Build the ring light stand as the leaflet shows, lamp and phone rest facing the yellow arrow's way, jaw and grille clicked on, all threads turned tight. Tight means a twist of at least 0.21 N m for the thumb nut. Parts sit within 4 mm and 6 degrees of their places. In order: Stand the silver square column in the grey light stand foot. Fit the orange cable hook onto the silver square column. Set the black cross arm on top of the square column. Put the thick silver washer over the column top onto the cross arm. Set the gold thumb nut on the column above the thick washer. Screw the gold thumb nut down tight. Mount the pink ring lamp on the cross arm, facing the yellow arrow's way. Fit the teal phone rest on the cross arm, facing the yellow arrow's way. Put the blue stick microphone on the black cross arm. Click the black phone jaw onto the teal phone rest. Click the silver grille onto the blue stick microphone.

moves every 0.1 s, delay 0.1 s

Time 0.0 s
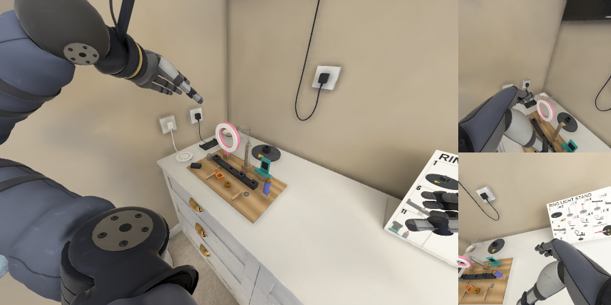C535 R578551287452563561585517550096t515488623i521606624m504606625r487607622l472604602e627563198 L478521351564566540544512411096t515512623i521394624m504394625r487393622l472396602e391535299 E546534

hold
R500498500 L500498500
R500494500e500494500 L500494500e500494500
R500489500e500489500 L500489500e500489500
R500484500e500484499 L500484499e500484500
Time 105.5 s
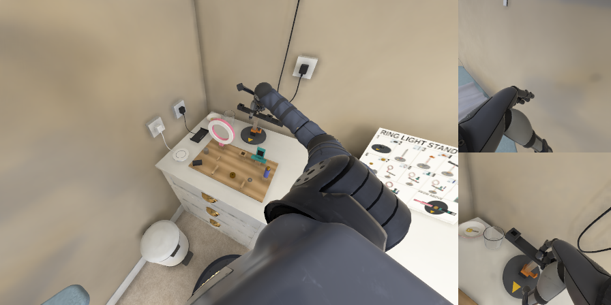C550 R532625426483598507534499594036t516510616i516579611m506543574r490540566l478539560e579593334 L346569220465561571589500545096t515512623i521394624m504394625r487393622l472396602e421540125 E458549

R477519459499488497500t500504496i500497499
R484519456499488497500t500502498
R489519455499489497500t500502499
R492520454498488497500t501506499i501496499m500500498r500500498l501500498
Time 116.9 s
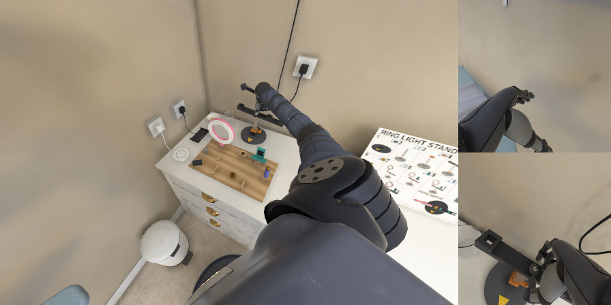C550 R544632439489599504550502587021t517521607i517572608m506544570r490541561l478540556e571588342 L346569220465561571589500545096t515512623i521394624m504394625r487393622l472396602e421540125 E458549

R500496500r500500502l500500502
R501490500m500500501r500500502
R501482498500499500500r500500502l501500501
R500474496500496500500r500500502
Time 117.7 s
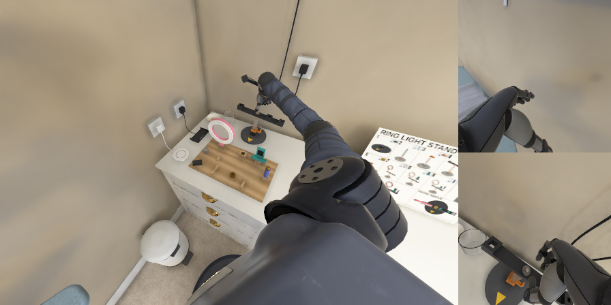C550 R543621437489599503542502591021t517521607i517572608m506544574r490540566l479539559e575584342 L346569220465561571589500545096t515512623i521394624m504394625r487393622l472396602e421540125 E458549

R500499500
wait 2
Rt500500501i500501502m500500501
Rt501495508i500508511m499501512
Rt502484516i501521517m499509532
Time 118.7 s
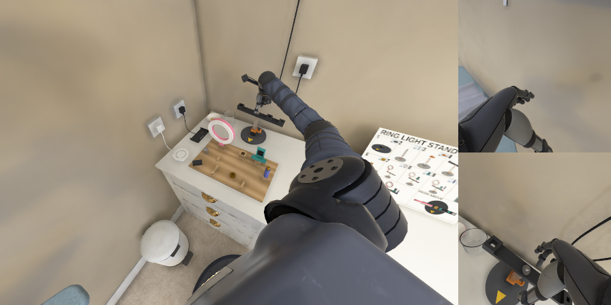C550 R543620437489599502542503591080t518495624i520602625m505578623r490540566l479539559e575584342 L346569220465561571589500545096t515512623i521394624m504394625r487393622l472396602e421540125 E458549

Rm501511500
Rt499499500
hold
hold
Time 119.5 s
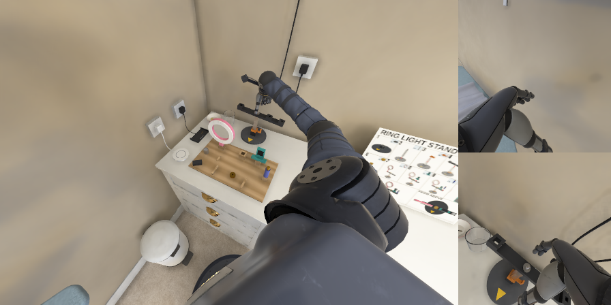C550 R542619434489599502536502593082t515497624i524592625m507597625r490540566l479539559e577584341 L346569220465561571589500545096t515512623i521394624m504394625r487393622l472396602e421540125 E458549

R489487475500483499500t500513500i500488500m500487500e526485490
R488486473500481499500t500512500i500489500m500488500
R487488472499481499500t500511500i500495500m500489500
R486490472499481500500t500504500i500497500m500495500
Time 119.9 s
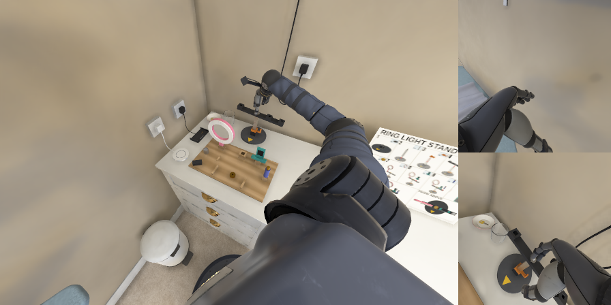C550 R538614425491600500514501599056t515510624i524579625m507583625r490540566l479539559e588578336 L346569220465561571589500545096t515512623i521394624m504394625r487393622l472396602e421540125 E458549

R486492471500481500500t500503500i500498500m500496500
R486494470500481499500t500499500i500499500m500499500
R485497470500481499500t500505500i500497500m500497500r500500499l500500499
R485499470500481500500t500501500i500499500m500499500r500501500l500500501
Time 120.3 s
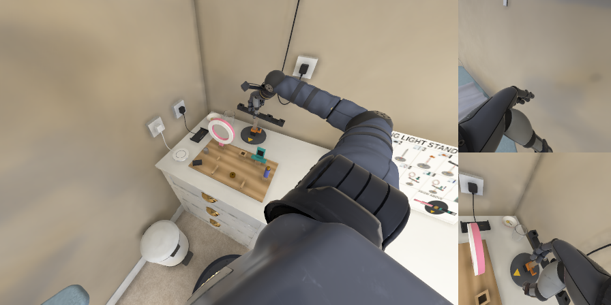C550 R531610410493600498481501598046t515515624i524576625m507577625r490540566l479539559e597569332 L346569220465561571589500545096t515512623i521394624m504394625r487393622l472396602e421540125 E458549

R485500469499481500500t500506499i500497499m500497499r500500499l500500499
R486500469500481499500t499500500i500501500m500501500r500500501l500500501
R486499470500481499500
R486500470500481500500m500501501
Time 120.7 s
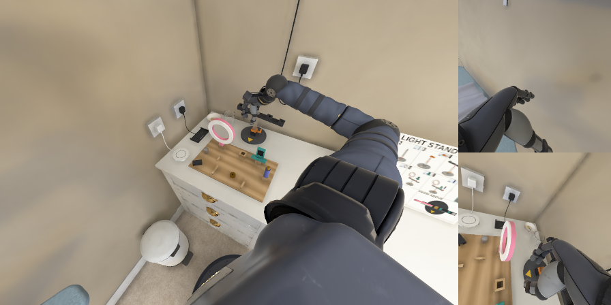C550 R524610396495600497453501588041t515519624i524574625m507575625r490540566l479539559e600572327 L346569220465561571589500545096t515512623i521394624m504394625r487393622l472396602e421540125 E458549

R485503470501481500500t500499500
R486508470500481499500
R487513472500481499500
R488518475501482500500
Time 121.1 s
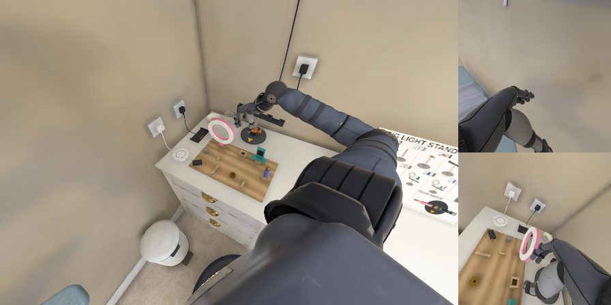C550 R518612383497600496430501571043t515518624i524576625m507576626r490540566l478539560e602577324 L346569220465561571589500545096t515512623i521394624m504394625r487393622l472396602e421540125 E458549

R490520480501482500500
R492521484500481500500
R493522486500481500500
R493524486501481500500
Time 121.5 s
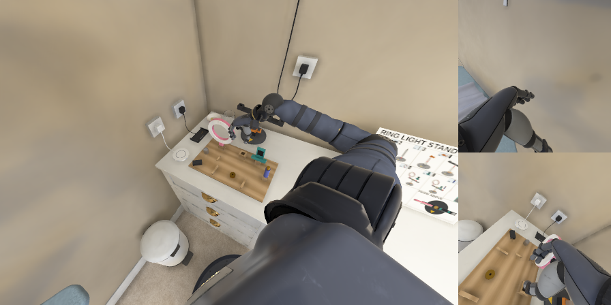C550 R514621374499600497412500548043t515518624i524576625m507576626r490540566l478539560e602580322 L346569220465561571589500545096t515512623i521394624m504394625r487393622l472396602e421540125 E458549

R494526486501481500500
R494528485501481501500
R493529485501482501500
R493529486501482500500
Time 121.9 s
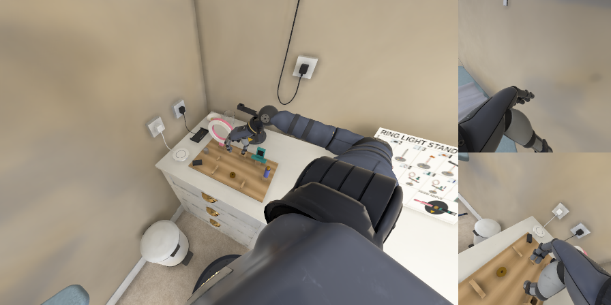C550 R511634368499600498402499520043t515518624i524576625m507576626r490540566l478539560e601583321 L346569220465561571589500545096t515512623i521394624m504394625r487393622l472396602e421540125 E458549

R493529486501481500500
R493530486501481500500
R495529488501484500500
R496528491500488500500
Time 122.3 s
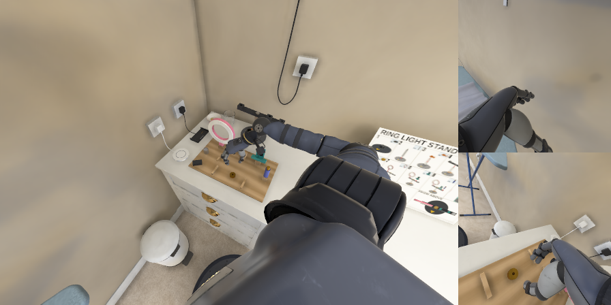C550 R508647361500600500400500492043t515518624i524576625m507576626r490540566l478539560e597589322 L346569220465561571589500545096t515512623i521394624m504394625r487393622l472396602e421540125 E458549

R498524495500494500500
R500517498
R500509500
R500503500
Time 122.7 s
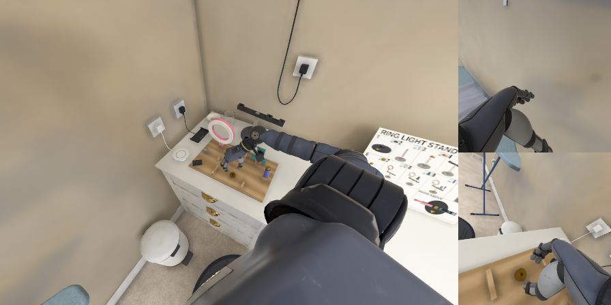C550 R507656360500600500401500484043t515518624i524576625m507576626r490540566l478539560e593595321 L346569220465561571589500545096t515512623i521394624m504394625r487393622l472396602e421540125 E458549

hold
hold
hold
R500504500t500503500i500497500m500497500
R500510500t501505500i500498500r500500499l500500499
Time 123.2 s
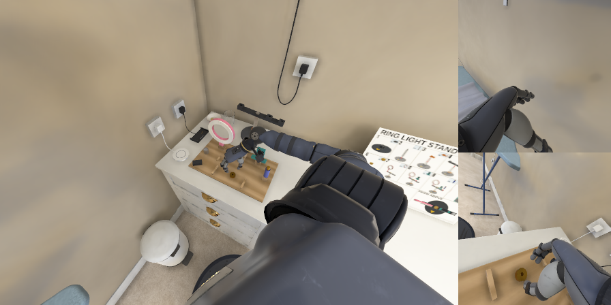C550 R507657360500600500401500484043t515518624i524575625m507576626r490540566l478539560e593595321 L346569220465561571589500545096t515512623i521394624m504394625r487393622l472396602e421540125 E458549

R501517500t500503500i500498500r500500499
R501521500t500504499i500498499m500497499
R500520499t500499500i500499500m500500499r500500501l501500500
R500516500t500499500m500501500r500500501
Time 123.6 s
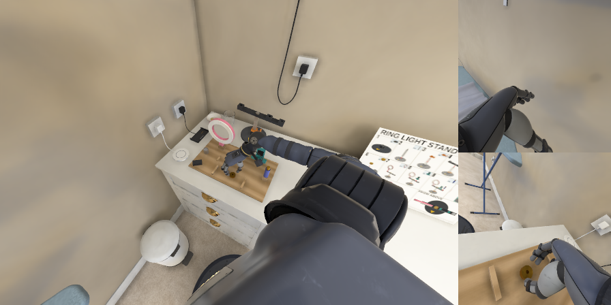C550 R507664359500600500401500484034t515523624i524572625m507572625r490540565l478539559e591599319 L346569220465561571589500545096t515512623i521394624m504394625r487393622l472396602e421540125 E458549

R500513500
R501511500
R501506500
hold
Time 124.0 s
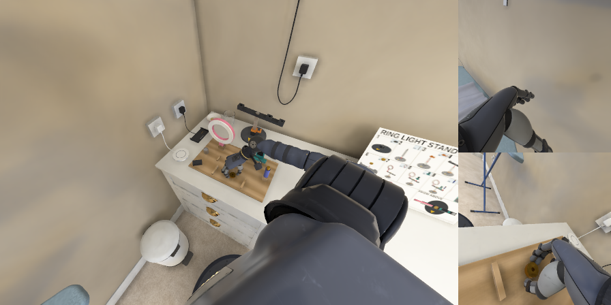C550 R507670360500600500401500484037t515521624i524572625m507573625r490540566l479539559e589602318 L346569220465561571589500545096t515512623i521394624m504394625r487393622l472396602e421540125 E458549

hold
Rt500504500i500495500m500495500
hold
Rt500504500i500495500m500495500
Rt500503500i500495500m500495500
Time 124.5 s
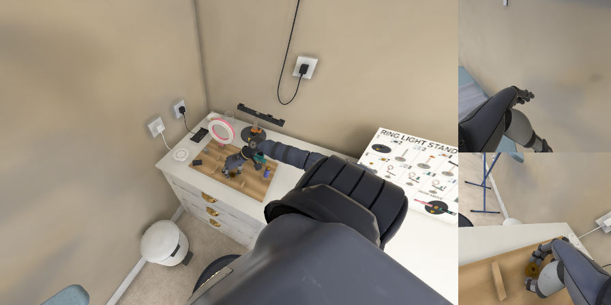C550 R507670360500600500401500484030t515524624i524569625m507570625r490540566l479539559e589602318 L346569220465561571589500545096t515512623i521394624m504394625r487393622l472396602e421540125 E458549

Rt500503500i500495500m500495500
Rt500499500i500499500m500499500
Rt500506499i499498499m500498499r500500499
Rt501512497i499496498m500496498r500500497l500500498
Rt501515496i499494498m499494497
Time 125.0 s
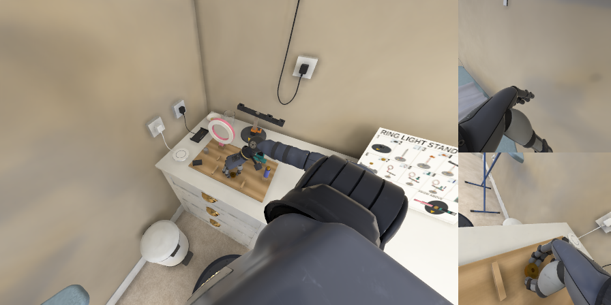C550 R507670360500600500401500484026t515525624i524566625m507566625r490540566l479539559e589602318 L346569220465561571589500545096t515512623i521394624m504394625r487393622l472396602e421540125 E458549

Rr500500497l501500497
R499498500i499492498m500493498r500500497
R499495500m500494498r500500497l501500498
R500490500r500500497l500500498
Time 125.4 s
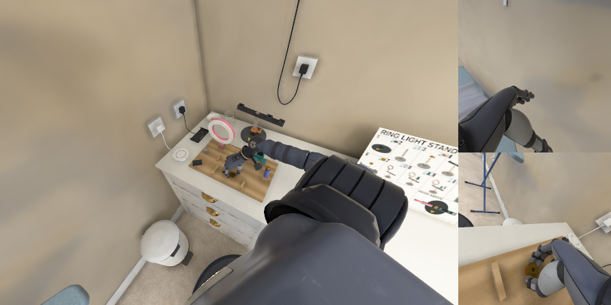C550 R507669360500600500401500484024t515527624i524566625m506566625r490540562l479539556e589602318 L346569220465561571589500545096t515512623i521394624m504394625r487393622l472396602e421540125 E458549

R501485500t501513497r500500497l500500498
R501484500
R500488500r500501497l500501498
R499493500
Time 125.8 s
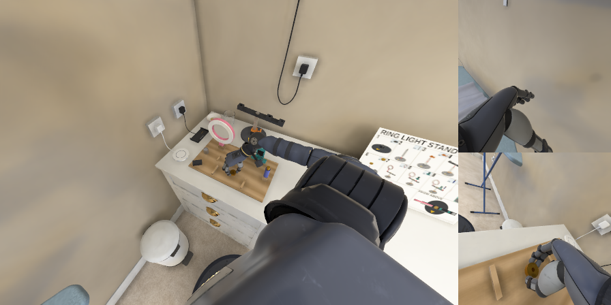C550 R507664360500600500401500484024t515527624i524566625m506565625r491540559l479539554e591599319 L346569220465561571589500545096t515512623i521394624m504394625r487393622l472396602e421540125 E458549

hold
R500499500r499501499l500501499
hold
hold
R502494503500501500500r500502499l500501499
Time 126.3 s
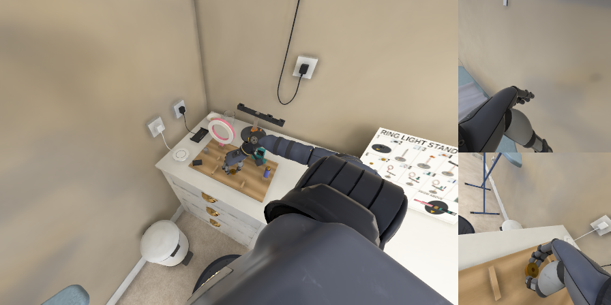C550 R507662359500600500401500484024t515527624i524566625m506565625r490541557l478541552e592598319 L346569220465561571589500545096t515512623i521394624m504394625r487393622l472396602e421540125 E458549

R504488508500503500500
R507479516500505500500
R511471524500508500500
R514465529500510500500
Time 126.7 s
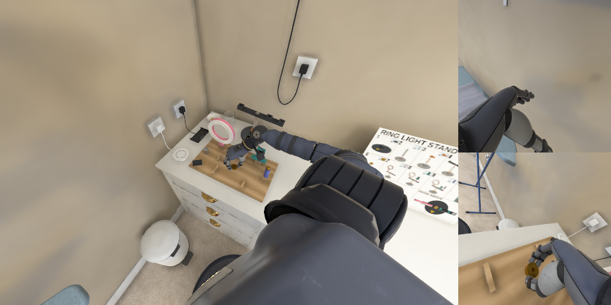C550 R509655365500600500400500490024t515527624i524566625m506565625r490543556l478542551e593595321 L346569220465561571589500545096t515512623i521394624m504394625r487393622l472396602e421540125 E458549

R515463531500511500500
R515462532500511500500
R515461533500511500500
R515461533500512500500
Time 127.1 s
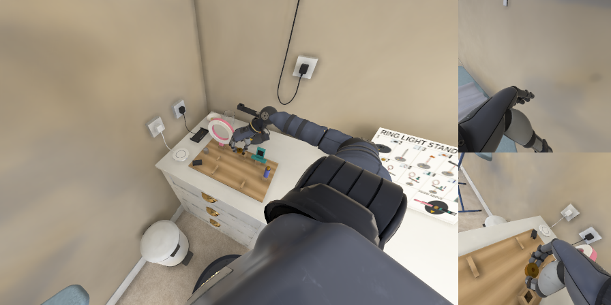C550 R515641377500600500400500505024t515527624i524566625m506565625r490543556l478542551e596586324 L346569220465561571589500545096t515512623i521394624m504394625r487393622l472396602e421540125 E458549

R515463533500512500500
R515464534500513500500
R516464536500514500500
R517466537500513500500
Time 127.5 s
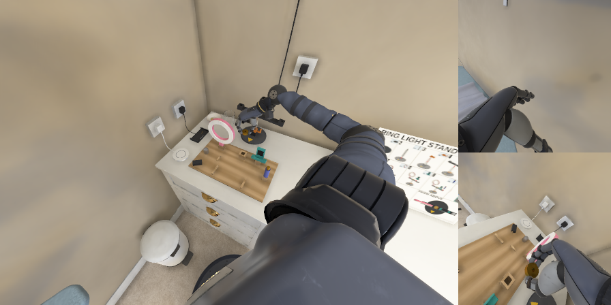C550 R523622394499600500404499526024t515527624i524566625m506565625r490543556l478542551e597578328 L346569220465561571589500545096t515512623i521394624m504394625r487393622l472396602e421540125 E458549

R518470538500511500500
R519478541500510500500
R521487545501509500500
R521495547501510500500
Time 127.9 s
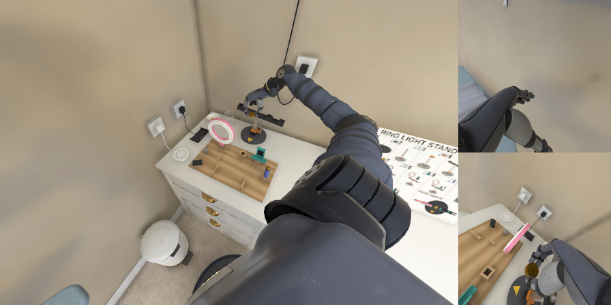C550 R531610412499600500409499542024t515527624i524566625m506565625r490543556l478542551e592574335 L346569220465561571589500545096t515512623i521394624m504394625r487393622l472396602e421540125 E458549

R521500548501511500500
R521504547501511500500
R519508543500511500500
R513516530501508499500
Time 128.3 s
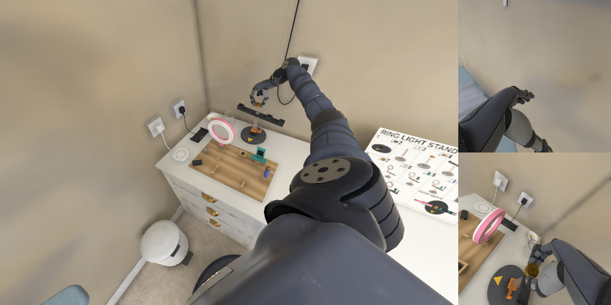C550 R541611433497600500418498557024t515527624i524566625m506565625r490543556l478542551e578575343 L346569220465561571589500545096t515512623i521394624m504394625r487393622l472396602e421540125 E458549

R507523516501505499500
R503523507501503499500
R501517502
R501509500
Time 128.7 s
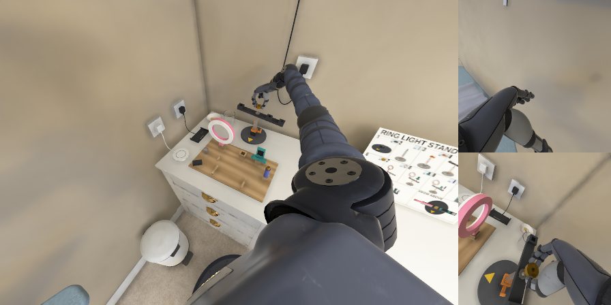C550 R544620439498600500422498563024t515527624i524566625m506565625r490543556l478542551e568575348 L346569220465561571589500545096t515512623i521394624m504394625r487393622l472396602e421540125 E458549

R500503500
hold
hold
hold
hold
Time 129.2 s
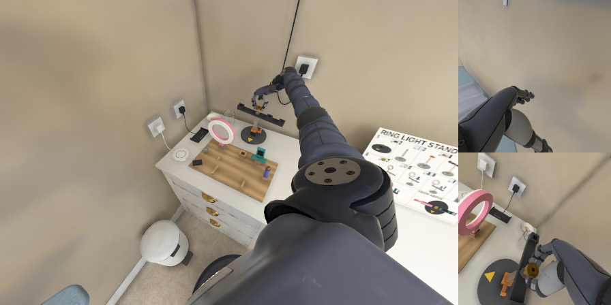C550 R544621439498600501422498562024t515527624i524566625m506565625r490543556l478542551e568576348 L346569220465561571589500545096t515512623i521394624m504394625r487393622l472396602e421540125 E458549

R500500499
R499503499
R499505499
R499506499
R500505500
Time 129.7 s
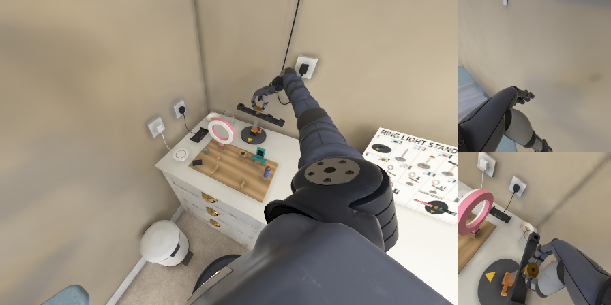C550 R544623439498600501422498562024t515527624i524566625m506565625r490543556l478542551e568576348 L346569220465561571589500545096t515512623i521394624m504394625r487393622l472396602e421540125 E458549

R500505500
R500504500
R500504500
hold
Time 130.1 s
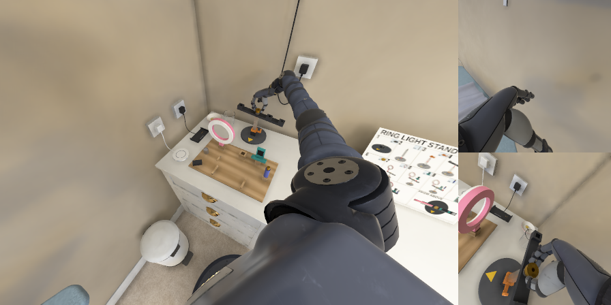C550 R544625439498600500422498562024t515527624i524566625m506565625r490543556l478542551e568577348 L346569220465561571589500545096t515512623i521394624m504394625r487393622l472396602e421540125 E458549

hold
R500501500500506500500
R500501500500513500500m500495499
R501501499499524500500
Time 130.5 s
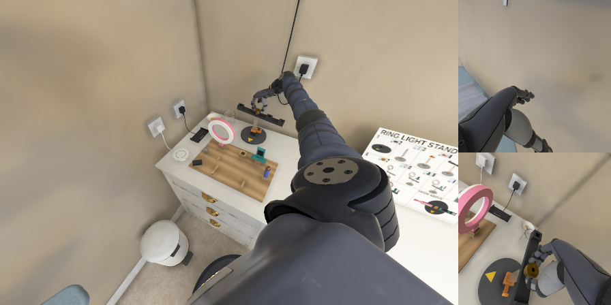C550 R544626439498600501424498565024t514527624i524565625m506565625r490543556l478542551e569578347 L346569220465561571589500545096t515512623i521394624m504394625r487393622l472396602e421540125 E458549

R500501499499534500500t503512498e522512485
R499501499499539500500i499493499e511518486
R499501500499542500500t503511497m500495498e499519491
R499501501499544500500t503511497
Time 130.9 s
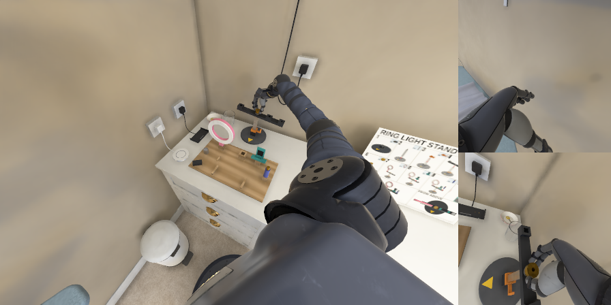C550 R543626439498600500462499592024t514527624i524565625m506566625r490543556l478542551e576584341 L346569220465561571589500545096t515512623i521394624m504394625r487393622l472396602e421540125 E458549

R500501501499545500500t503510497i499494498m500496498
R500501500499545500500t503510498m500497499
R500501500499546500500t502511497
R499501500499546500500m500496499
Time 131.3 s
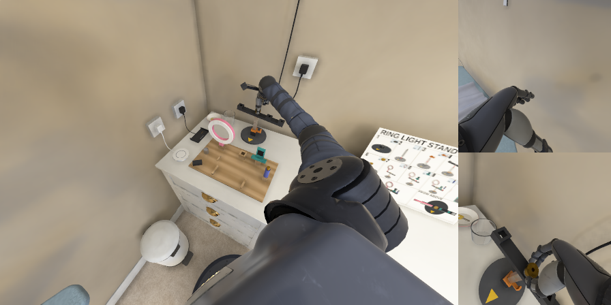C550 R544626439498600501528500596024t515526624i524565625m506565625r490543556l478542551e570589342 L346569220465561571589500545096t515512623i521394624m504394625r487393622l472396602e421540125 E458549

R499501500498545499500
R499501500498542499500
R499501500498536500500
R499501500498532500500
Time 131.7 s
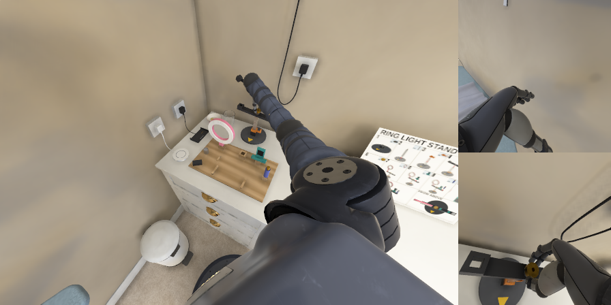C550 R544626439498600501582501557024t514527624i524565625m506566625r490543556l478542551e552586348 L346569220465561571589500545096t515512623i521394624m504394625r487393622l472396602e421540125 E458549

R499501499499526500500
R499501499499518499500t503510498
R500501499499506499500t501504499i499497499m500498499
R499501499500494500500t500499500i500501500m500501500
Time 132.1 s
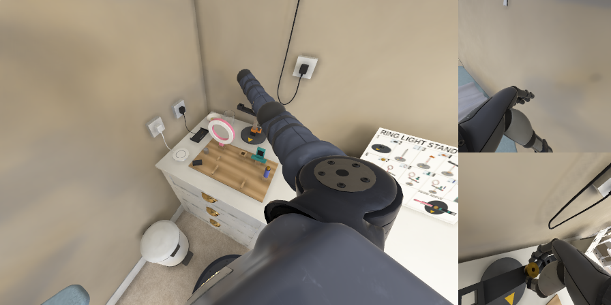C550 R544626440498600501598502521024t514527624i524565625m506565625r490543556l478542551e534572354 L346569220465561571589500545096t515512623i521394624m504394625r487393622l472396602e421540125 E458549

R501501500500483500500t500498500i500502500m500502500
R502501500500474500500t499498500i500503500m500503500
R501500499500470500500
R500499499500466500500i500501500
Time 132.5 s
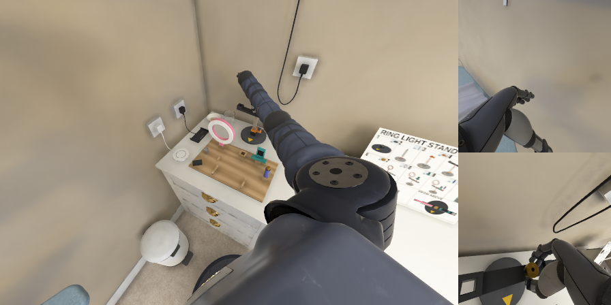C550 R543626439498600501590501543028t515524624i524568625m506567625r490543556l478542551e545583350 L346569220465561571589500545096t515512623i521394624m504394625r487393622l472396602e421540125 E458549

R499499499501457500500i500501500m500502500r500499502l500499501
R500499499501449501500t501500500i500501500r500497503l501497503e552508482
R501499500501446501500r500498506l500499504
R501499500501447500500i500501500l500499503
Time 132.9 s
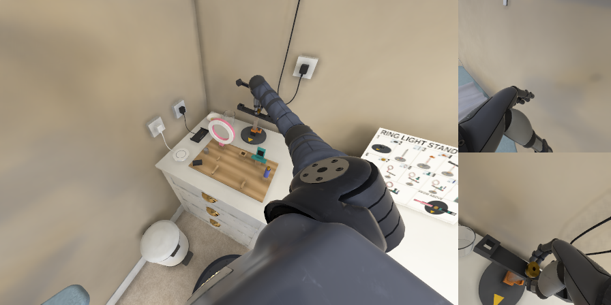C550 R544626439499600500547500589031t514524624i524569625m506570625r490542558l478541552e565590343 L346569220465561571589500545096t515512623i521394624m504394625r487393622l472396602e422540125 E458549

R501499500501452500500l500500502
R500499501501456501500r500500502l500500502
R500499501501457501500r500500502
R501499501501458501500r500500502l500500502
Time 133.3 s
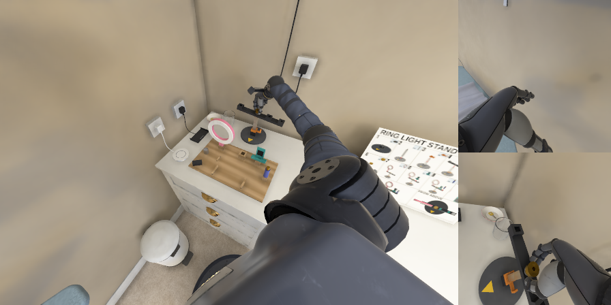C550 R543626439499600500473500596032t515524624i524570625m506570625r490541562l478540556e575587340 L346569220465561571589500545096t515512623i521394624m504394625r487393622l472396602e421540125 E458549

R502499501501461501500t500504500i500495500m500495500r500500503l501499503
R500500501501472501500l501499503
R499500500501485500500
R500500499500498499500t500501500i499500500m500500499
